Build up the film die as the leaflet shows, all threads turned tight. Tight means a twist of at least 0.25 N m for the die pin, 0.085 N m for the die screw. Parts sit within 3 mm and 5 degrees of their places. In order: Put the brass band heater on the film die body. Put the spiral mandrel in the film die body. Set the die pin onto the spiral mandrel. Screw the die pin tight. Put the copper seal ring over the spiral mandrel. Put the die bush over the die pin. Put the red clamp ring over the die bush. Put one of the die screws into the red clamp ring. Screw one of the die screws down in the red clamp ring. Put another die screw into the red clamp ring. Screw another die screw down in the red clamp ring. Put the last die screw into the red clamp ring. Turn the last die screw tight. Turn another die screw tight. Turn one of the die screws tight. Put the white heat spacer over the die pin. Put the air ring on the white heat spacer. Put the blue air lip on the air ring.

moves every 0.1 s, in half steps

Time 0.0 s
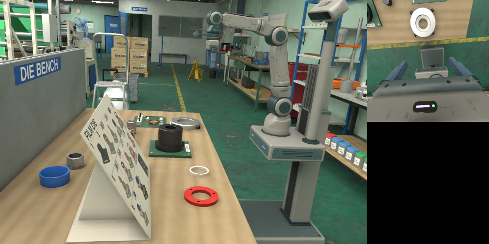C516 R536536646500600500492500600110e621494664

hold
B500500502
B500500509
B500500519
B500500530
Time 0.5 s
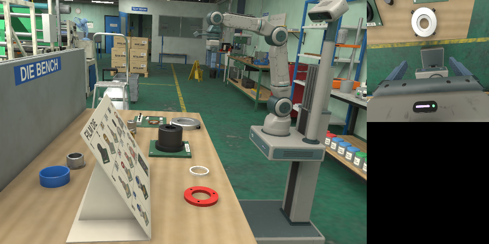C516 R537536644500600500490500600110e621494663

R501500498 B500500539
B500500547
R501500498 B500500555
B500500562
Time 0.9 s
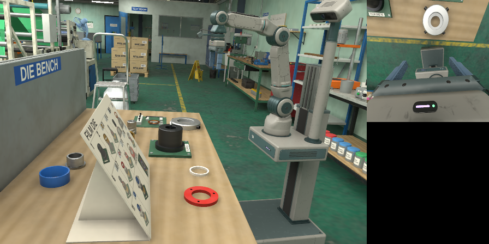C516 R541536629500600500477500597110e622494659

B500500568
R501500498 B500500573
B500500578
B500500582
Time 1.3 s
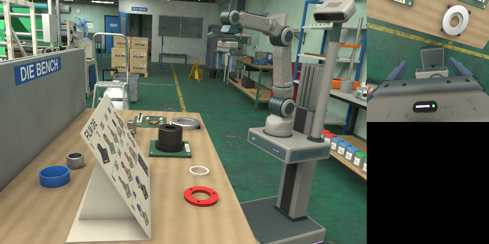C516 R552537606500600500458500591110e625494652

B500500585
B500500586
B500500587
B500500586
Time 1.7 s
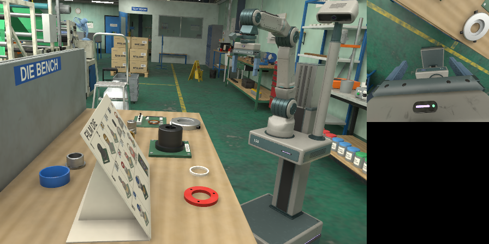C516 R570537582500600500437500578110e630494645

B500500585
B500500581
B500500577
B500500572
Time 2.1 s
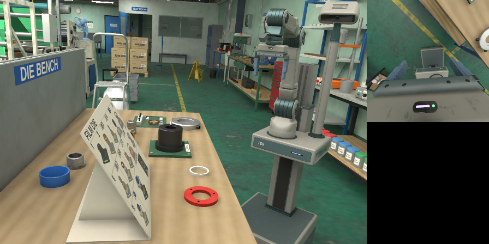C516 R593536565500600500421500561110e637494640

B500500567
B500500560
B500500551
R497500500 B500500543
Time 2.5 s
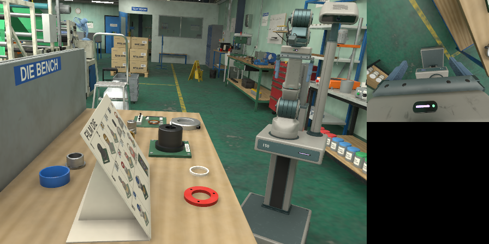C516 R612536555500600500411500546110e642494637

B500500534
B500500525
B500500515
R497500500 B501500507
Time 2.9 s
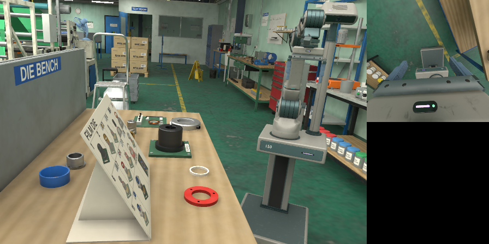C516 R621537552500600500408500539110e645494636

B508500501
B522500499
B538500499
B550500500
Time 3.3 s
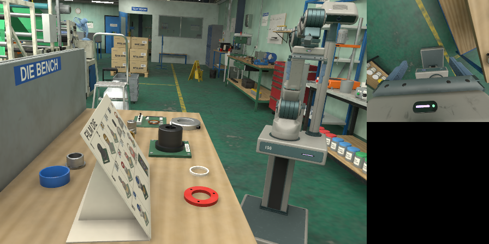C516 R618536545499600500408500539110e642494628

B558500500
B561500500
B559500500
B552500501
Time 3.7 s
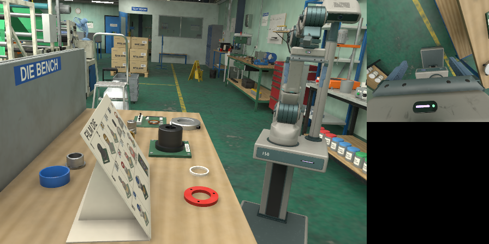C516 R609537522500600500408500539110e632494606

B540500501
B526500501
B511500499
B503500495
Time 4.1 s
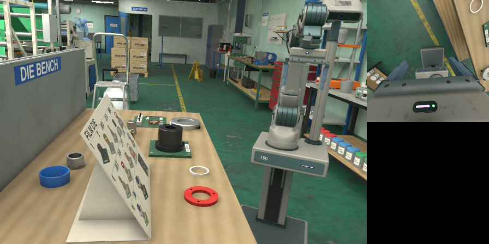C516 R604537510500600500408500539110e627494594

B502500486
B506500475
B511500465
R497500500 B514499457
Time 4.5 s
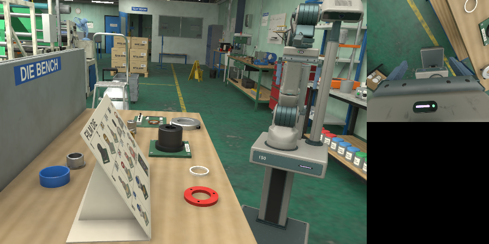C516 R596536511500600500410500544110e625494593

B517499449
B519499442
B521499436
B523499429
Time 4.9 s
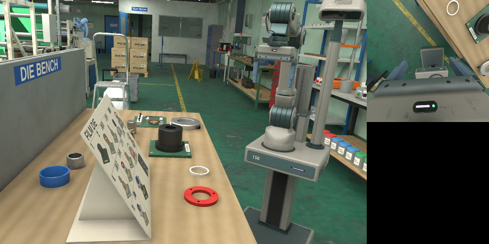C516 R575536513500600500418500558110e616494589

R499500502 B524498424
R497500500 B525498419
B526498417
B527498416
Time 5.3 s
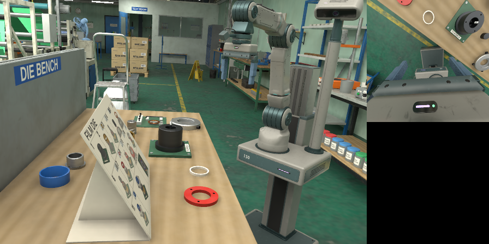C516 R545536521500600500434500575110e602494586

B528498414
B528498414
B527498415
B526498418
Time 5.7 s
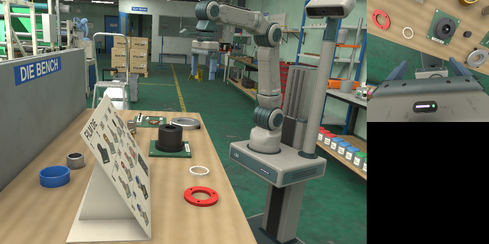C516 R516537537500600500454500589110e588494586

B525498421
B524498426
B522498432
B520498439
